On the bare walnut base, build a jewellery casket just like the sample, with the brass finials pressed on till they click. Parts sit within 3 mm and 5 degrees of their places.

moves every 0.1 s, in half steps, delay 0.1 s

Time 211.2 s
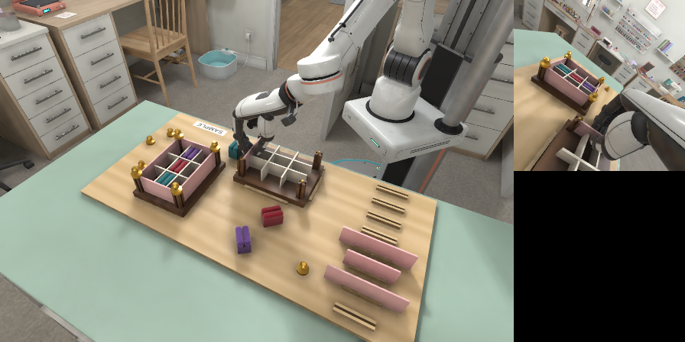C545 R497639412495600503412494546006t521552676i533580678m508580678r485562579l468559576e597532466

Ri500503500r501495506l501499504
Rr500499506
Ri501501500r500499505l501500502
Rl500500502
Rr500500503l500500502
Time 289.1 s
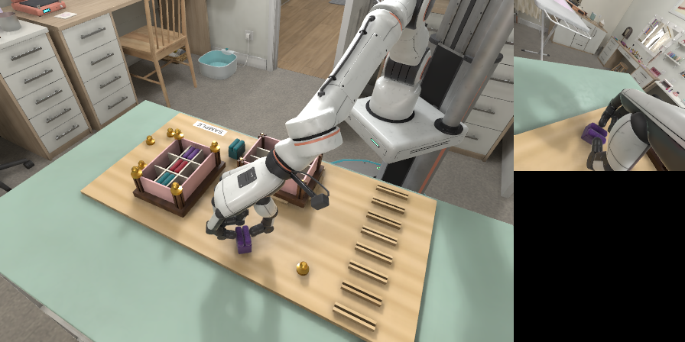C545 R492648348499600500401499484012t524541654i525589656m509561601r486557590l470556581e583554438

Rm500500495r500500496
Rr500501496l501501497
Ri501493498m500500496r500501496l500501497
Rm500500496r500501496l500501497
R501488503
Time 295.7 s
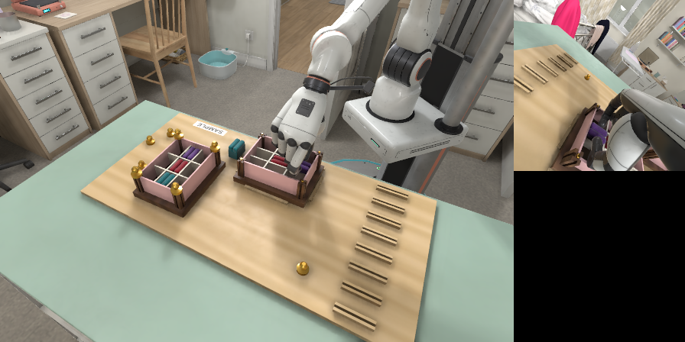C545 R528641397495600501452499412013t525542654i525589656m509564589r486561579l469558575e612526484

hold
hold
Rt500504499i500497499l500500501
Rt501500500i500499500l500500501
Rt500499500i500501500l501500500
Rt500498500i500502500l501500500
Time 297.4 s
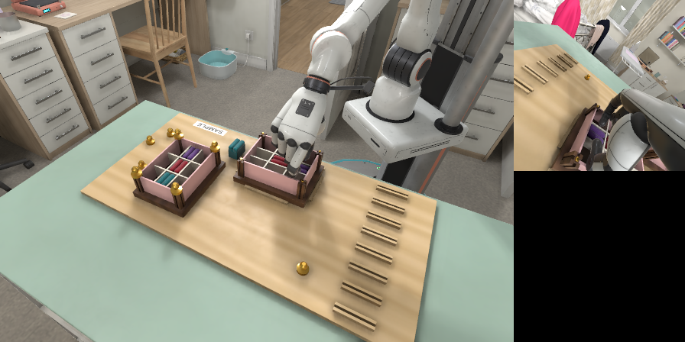C545 R528639396495600501452499412023t524535654i524595657m509563591r486560580l469557576e614526485

R452468535502498504500t498497504m500500509r500499505l501499506
R434476547502496504500t498501502i499502502m500499508r500500503l501499503
R423486553504496505500m500499507r500500503l501500503
R417494556503498506500t500501500
R417500556503498506500t501500500r500500503
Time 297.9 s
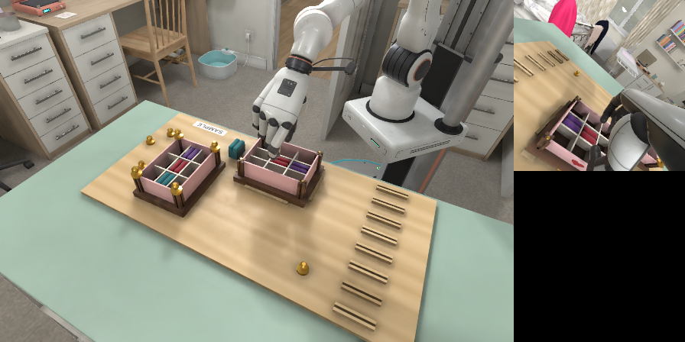C545 R512632407491600503454499411033t521529661i522604662m509562604r486557589l470555583e609526484

R420506555505498507500r500500503l500500501
R422512555505498507500
R431518548503498506500r499500503
R442522540503498506500
R457528531503498506500
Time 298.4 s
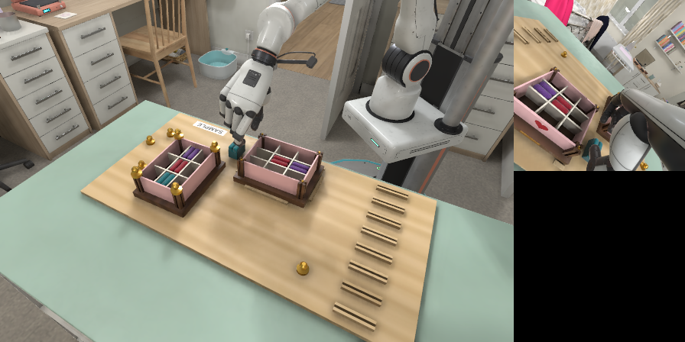C545 R491635421487599506456499410033t522529660i522604662m509562605r486557593l469556585e597529482

R471530522
R485528514
R494522506501500503500
R499514502
hold
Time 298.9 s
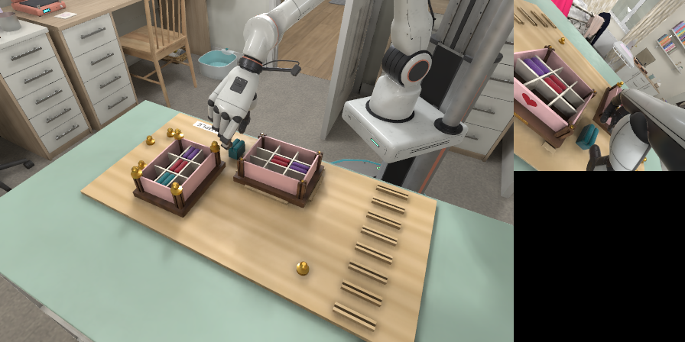C545 R485643426484599507457500410033t522529660i522604662m509562605r486557594l469556585e591531481

hold
hold
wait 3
R502496501
hold
hold
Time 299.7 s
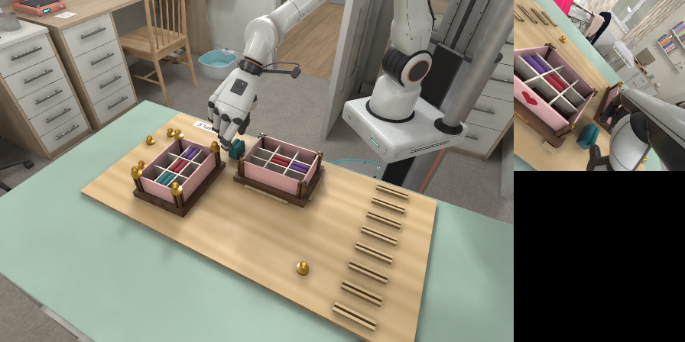C545 R485643426484598507457499410033t522529660i522604662m509562605r486557594l469556585e592531481

hold
R502502501500504500500
R502508501500508500500
R502514501500508500500
R503518499500506500500
R502518501
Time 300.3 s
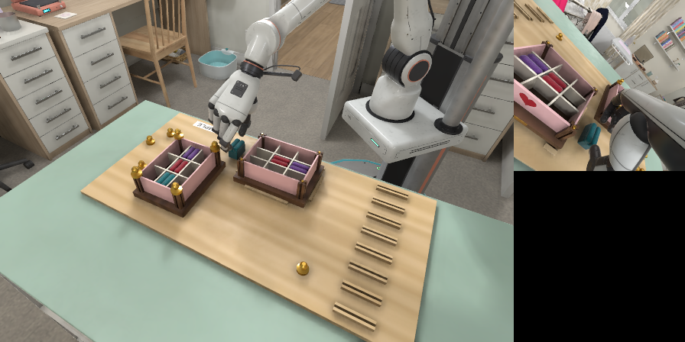C545 R485645426485598508453500412033t522529660i522604662m509562605r486557594l469556585e591531481

R502514501
hold
hold
hold
Rt502505494i501495494
hold
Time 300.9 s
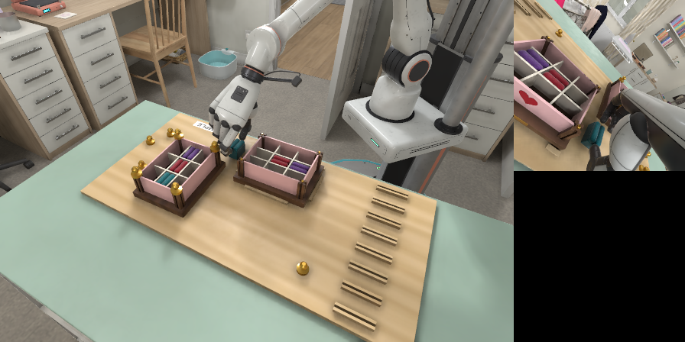C545 R485648425485598508452500412032t522529660i522604662m509562605r486557594l469556585e591531480

Ri501496496
Rt499498503i500501501
Rt499501503i500497500m500500498r500500498l501500498
Rt500506502i501493499m500500495r500500496l501501496
Rt501509497i502491496r500500496
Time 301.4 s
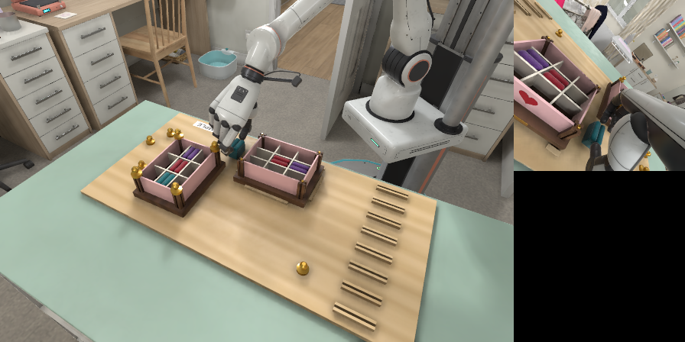C545 R485648425485598508452500412027t522532658i523600657m509562604r486557593l470556584e591531480

Rt501510495i501491496m500500495r500500496l501501496
Rt501510494m500500496r500500496l501501497
Rm500500496r500501496l501501497
Rt501509496m500500496r500501496l500501497
R502490501m500500496r500501496l500501497
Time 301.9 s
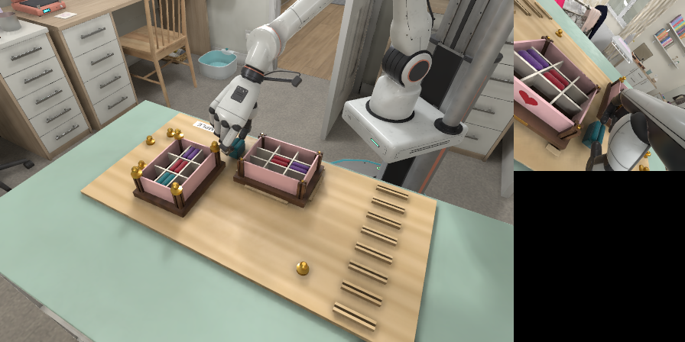C545 R485648425485598508452500412025t523534655i524598656m509562596r486558586l470557578e591531480

R502476501m500500496r500501496l500501497
R501462510m500500496r500501496l500501497
R499456522499500497500
R497468537499500495500m500502498r500502498l500501498
R493492552497500494500
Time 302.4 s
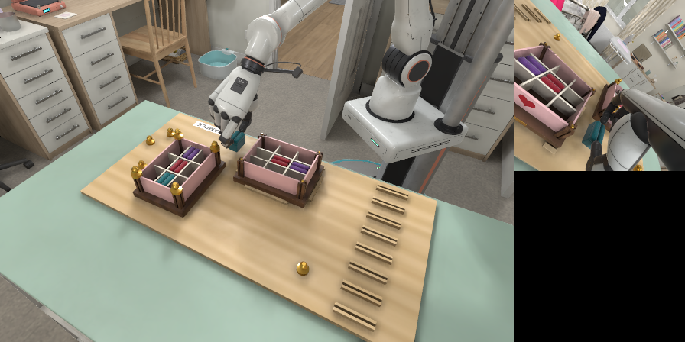C545 R485640428486599507452500412025t523534655i524598656m509562590r486559581l469559574e594530483

R493512552497500494500
R495524541499500495500t501508498m500501499r499501499
R498526524
R499524513501500498500
R501514505
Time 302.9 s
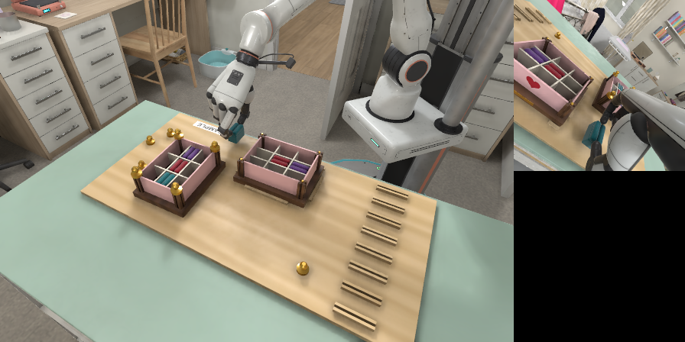C545 R483645438490599506452500412026t523533655i524598656m509564589r486561580l469560573e590531484

hold
hold
R502498501
hold
hold
R502502501497500501500
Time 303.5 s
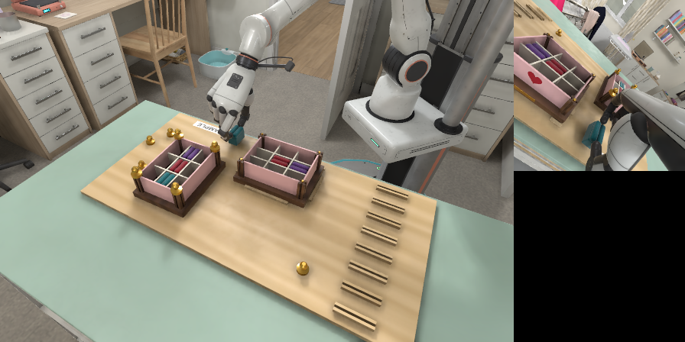C545 R484646439490599506452500412026t523533655i524598656m509564589r485561580l469560573e590531484

R501506503496498502500
R502506504495498504500
R503506502495498504500
R502506501495498504500
R501508503495498504500
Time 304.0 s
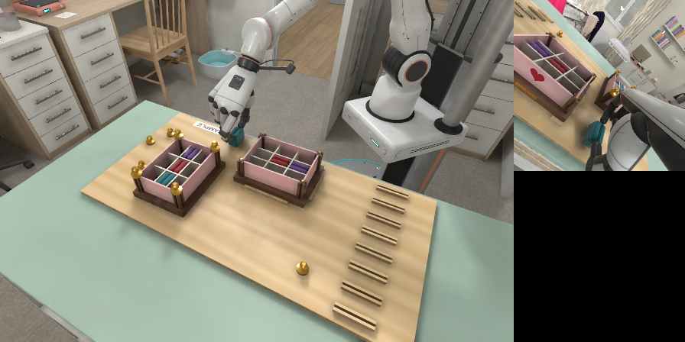C545 R483648438487599502454496411026t523533655i524598656m509564589r485561580l469560573e589531485

hold
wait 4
Rt500504499i501495498
Rt499500500i500499500
Rt500499500i500501500
Rt500498500i500502500
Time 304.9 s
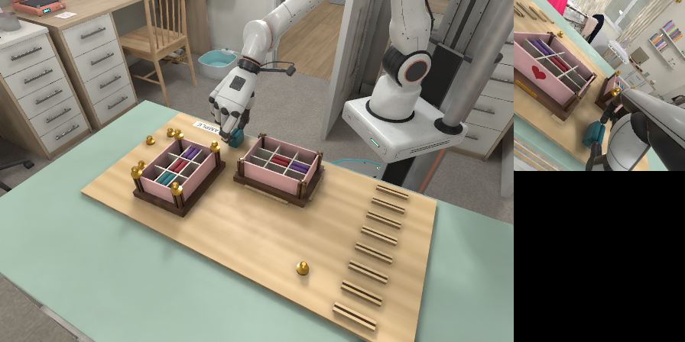C545 R483649439486599501454494411029t523532655i523600656m509564589r485561580l469560573e589531485

Rt500498501i500502501
Rt499497502i499502503
Rt498498503i498504506
Rt498499503i499502504m500499505r500499502l501498503
Rm500498510r500499505l500498504
Rt500500502m500497510r501496507l501497508
Rt501500502m500499510r500498508l501499504
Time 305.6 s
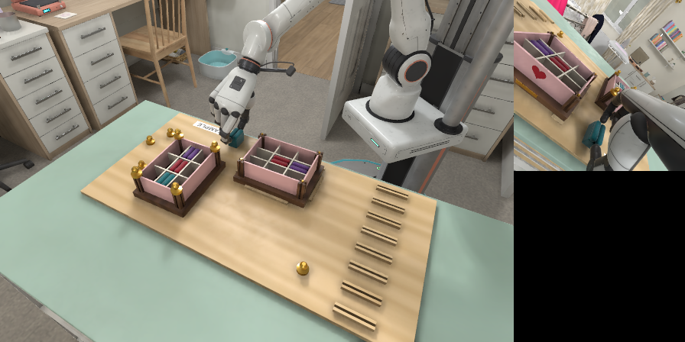C545 R483649439486599501454494411033t521529659i522604662m509563596r486559583l469558576e589531485

Rm500500507r500500506
Rr500500506l500500502
Rr500500503
Rr500500503l500500502
R502490501m500500501r500500502l501500502
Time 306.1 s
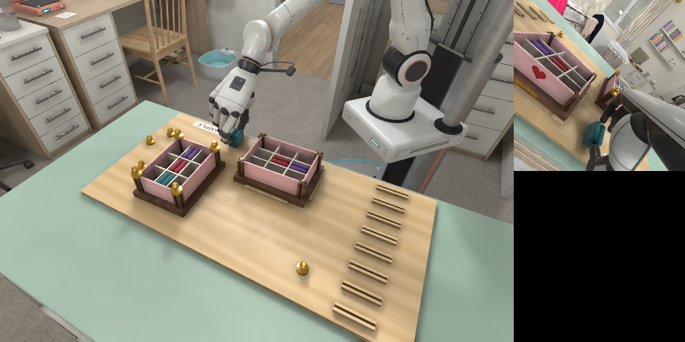C545 R483649439486599501454494411032t522529661i522604661m509562605r486557592l469557581e589531485

R502472501l501500502
R502458501
R502458501l500499502
R502470501
R500484500
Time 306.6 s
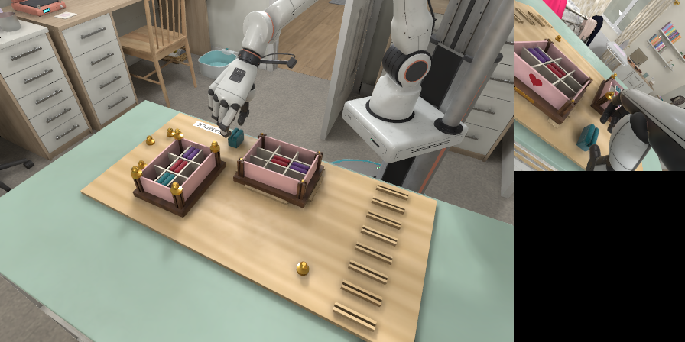C545 R483641439485599501454494411032t522529661i522604661m509562605r486557594l469556584e593530486

Rl501500500
Rl501500500
hold
R502496501498504499500t501505494i501496495
R502494501498508499500
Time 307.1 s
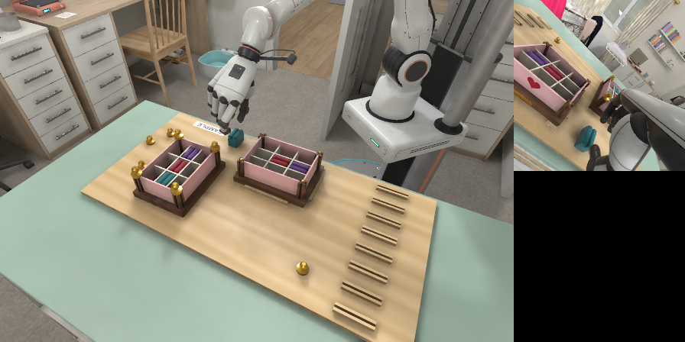C545 R483640439486599501454494411032t522529660i522604661m509562605r486557594l470556584e593530486

R502492501500514500500t501504495i501496496
R502492501501522498500i501497499
R503494499499526497500i501496500
R504496500499530497500t500501500
R503496502501532498500t501503500i500498500
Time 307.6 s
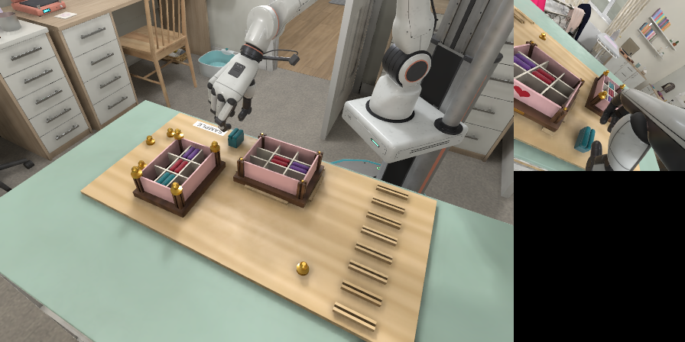C545 R484639439489599502436495424023t523534654i524596657m509562605r486557594l470556584e598529486

R502496501501532498500i500499499r500500499
R500498500498532499500t501506499i500496498m500500497r500500497l500500498
R502498501498534499500t500501500i500499500m499500500r499500500l500499500
R503498502501532498500t500502499i500497499m500500499r500500499l500500499
R502498501501530498500t500499501i500502501m500500502r500500502l500500501
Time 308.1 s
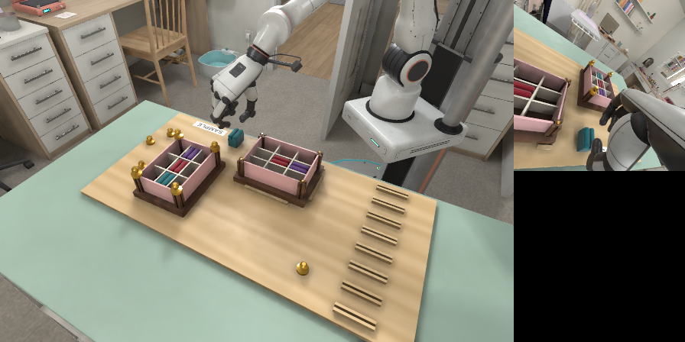C545 R484639439492600504417496445018t524539654i524594656m509562604r486557593l470555584e602528485

R500498500498528499500m500500501r500500501
R500498500498528499500
R502498501501530498500
R501500503501532498500
R501502503498532499500
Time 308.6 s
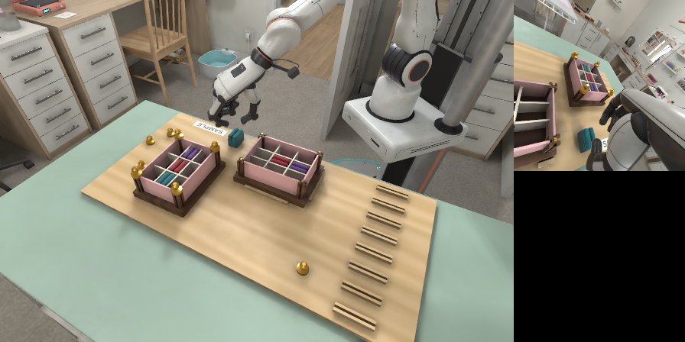C545 R484639439495600505405497470019t524538655i524595656m509562605r486557594l469556584e603528483

R501500503498534499500
R502498501500534500500
R499500502500534500500
R501502503498532499500
R501502503498532499500
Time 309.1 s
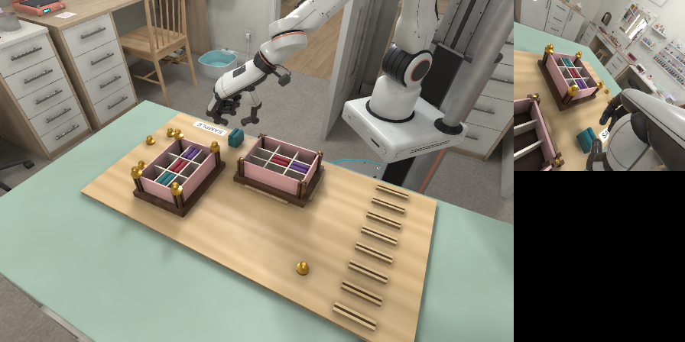C545 R484639439497600503400497502019t524538655i524595656m509562605r486557594l469556584e601528481

R502502501498534499500
R502504501498532499500
R503506502498530499500
R502506504499528497500
R501504503498524499500
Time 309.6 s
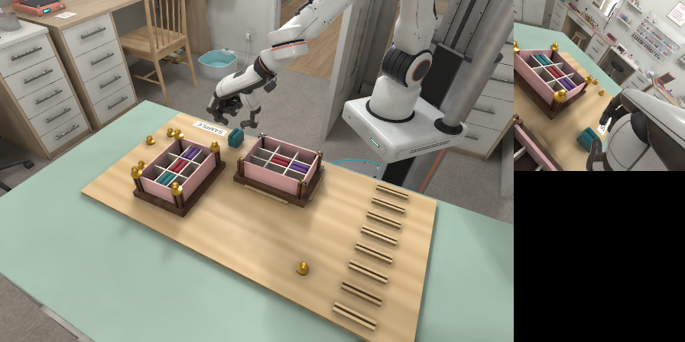C545 R484640439499600501405499531019t524538655i524595656m509562605r486557594l469556584e598529477

R502504501500520500500
R502506501500516500500
R502508501500514500500
R501508503500510500500
hold
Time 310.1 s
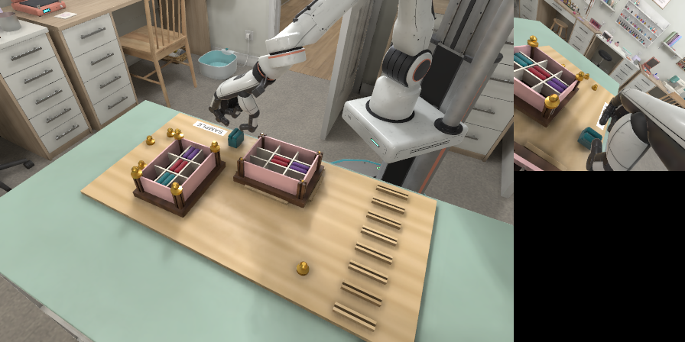C545 R484642439499600501412499547019t524538655i524595656m509562605r486557594l469556584e595531475

hold
hold
hold
hold
R503510502
R504522505
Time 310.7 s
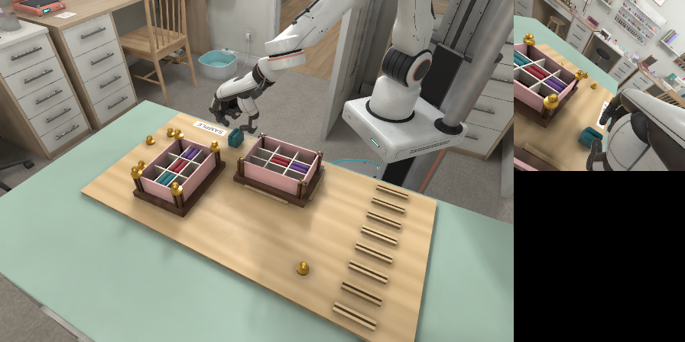C545 R484644439499600501412499548019t524538655i524595656m509562605r486557594l469556584e595531475

R502526504
R501518503
R503510502
hold
R502498501
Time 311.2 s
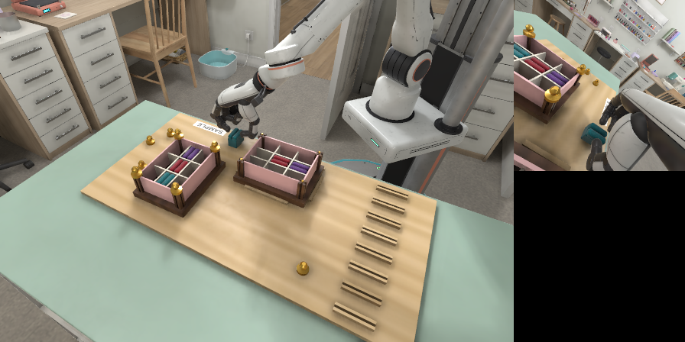C545 R485648440499600501412499548019t524538655i524595656m509562605r486557594l469556584e593532474

hold
Rt500503500i500498500
Rt500505500i500495500
Rt500505500
Ri500495500
Rt500498499i500499499
Rt500501498i500497498m500500498r500500498l501500499
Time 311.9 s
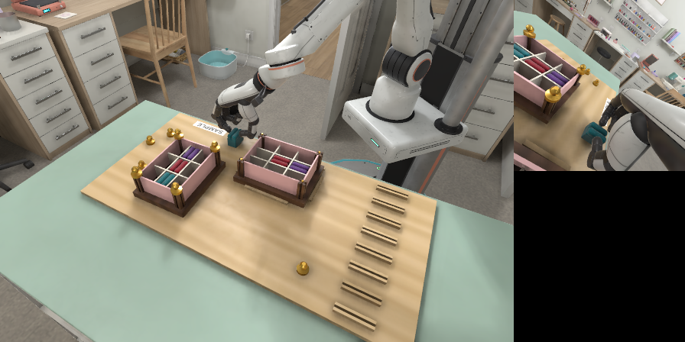C545 R484648440499600501412499548013t524542655i524591657m509562605r486557594l469556584e593532474

Rt501504497i501495497m500500495r500500496l501501496
Rt501506498i501494498r500500496
Rt501507498i501493498m500500495r500500496l501501496
Rm500500496r500500496l501501497
Rm500500496r500501496l501501497
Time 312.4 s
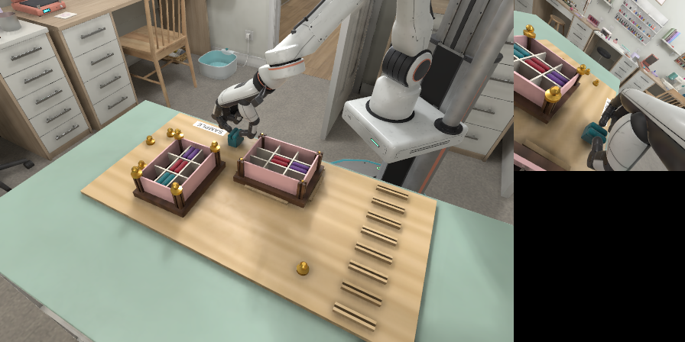C545 R485648440499600501412499548012t524542654i525589656m509562599r486557589l470557580e593532474

Rt501507498m500500496r500501496l500501497
Rm500500496r500501496l500501497
R502494501m500500496r500501496l500501497
R502480501m500500496r500501496l500501497
R503462499500504500500
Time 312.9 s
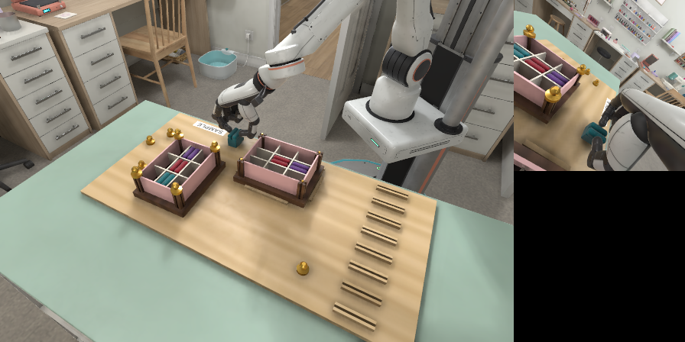C545 R485647440499600501412499548012t525542654i525589656m509562593r486558583l470558575e594531474

R506454494498514499500m500501497r499502498l500501498
R510454487499522497500
R513458482501528498500
R515464478501532498500m500501499r500502499
R517470478501534498500
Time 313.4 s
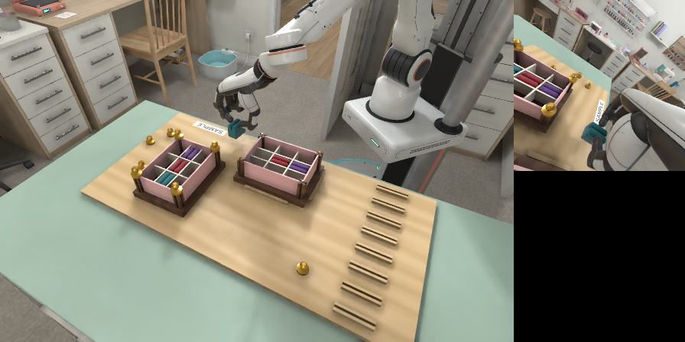C545 R487636436499600500422499563012t525542654i525589656m509563589r486560580l469560572e594531472

R517474478499534497500
R515476478499534497500
R515480478499534497500
R517484478501534498500
R517484478501534498500
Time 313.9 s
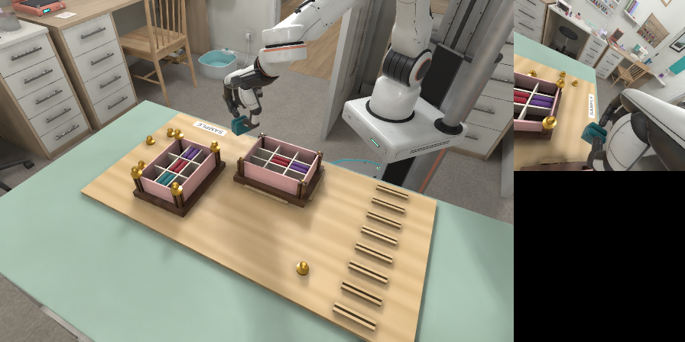C545 R491630430500600499446500584013t525542654i525589656m509564589r486561580l469560572e590535465

R516484479499534497500
R516486479499534497500
R515488478499534497500
R515490478499534497500
R516490479499534497500
